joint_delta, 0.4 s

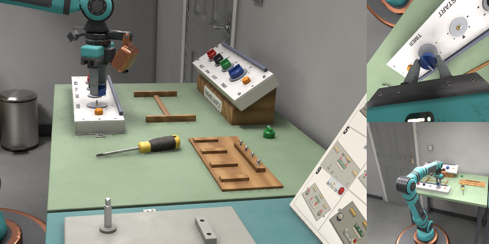R joints -14 -23 123 0 81 24, 405 82 88, 0 0 -100, 17 98 0, 41. Base. Camera 774 -1249 448, -10 95 -31, 99 11 4

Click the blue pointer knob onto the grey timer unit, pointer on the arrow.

R496495510504494512490 B500500500
